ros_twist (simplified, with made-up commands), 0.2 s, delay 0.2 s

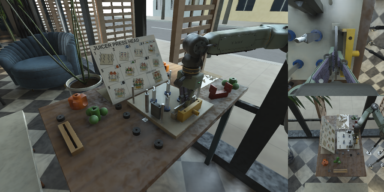R 571 -52 59, 0 -1 -100, -100 1 0, 5. Base. Camera 313 407 422, 64 -55 -54, -66 -75 -1

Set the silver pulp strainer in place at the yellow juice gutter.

twist: {linear: {x: 0.000, y: 0.002, z: -0.001}, angular: {x: 0.01, y: 0.01, z: 0.00}}
gripper: {position: 0.020}
cmd_vel: {linear: {x: 0.000, y: 0.000}, angular: {z: 0.00}}
